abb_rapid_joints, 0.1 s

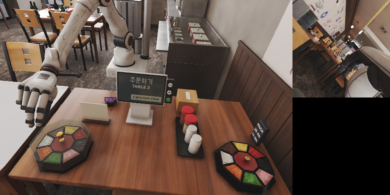R joints 22 30 98 113 37 -159, 836 -173 241, 61 -9 -79, 78 28 56, 65, tips 21 23 177, 33 110 178, 9 110 178, -14 57 94, -31 56 84. Torso joints 460. Base. Camera 1275 241 719, -80 -4 -60, -8 100 5
MoveAbsJ [21.8,29.8,97.6,113.3,36.8,-159.4], vmax, fine, tool0;
g_MoveTo 65.2;
Set_thumb [21.2,23.2,176.7];
Set_index [33.3,109.9,177.9];
Set_middle [9.0,109.6,177.7];
Set_ring [-14.3,56.9,93.5];
Set_little [-30.7,55.7,84.3];
Set_torso [459.6];
Set_base [0.0,0.0,0.0];

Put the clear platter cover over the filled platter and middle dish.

Stop;
